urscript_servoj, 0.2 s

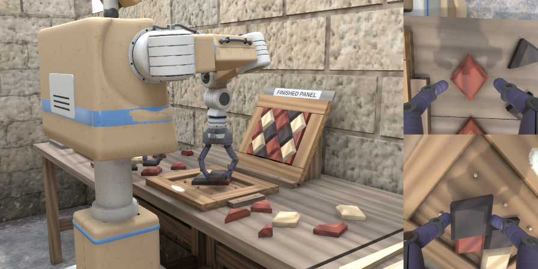R joints 94 -11 -108 79 -72 6 51, 345 -5 138, 0 0 -100, -65 76 0, 52, tips 0 -35 146, 0 34 146. L joints 101 46 -120 119 -69 5 75, 279 309 136, -18 -2 -98, -8 100 0, 65, tips 0 41 146, 0 -41 147. Torso joints 544. Base. Camera -424 -1027 487, 56 81 -17, 82 -57 -1
servoj([1.6364, -0.1998, -1.8919, 1.3813, -1.2539, 0.1121, 0.8843]) # right
rq_move(149) # right
set_thumb([0.000, -0.035, 0.146]) # right
set_index([0.000, 0.034, 0.146]) # right
servoj([1.7582, 0.8020, -2.1006, 2.0821, -1.2048, 0.0821, 1.3115]) # left
rq_move(124) # left
set_thumb([0.000, 0.041, 0.146]) # left
set_index([0.000, -0.041, 0.147]) # left
set_torso([0.544])
set_base([0.000, 0.000, 0.0000])

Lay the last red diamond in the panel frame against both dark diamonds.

servoj([1.6595, -0.2183, -1.9122, 1.3899, -1.2272, 0.1326, 0.9471]) # right
rq_move(178) # right
set_thumb([0.000, -0.025, 0.144]) # right
set_index([0.000, 0.021, 0.143]) # right
servoj([1.7707, 0.8011, -2.0968, 2.0906, -1.2147, 0.0917, 1.3186]) # left
rq_move(122) # left
set_torso([0.539])
set_base([0.000, 0.000, 0.0002])
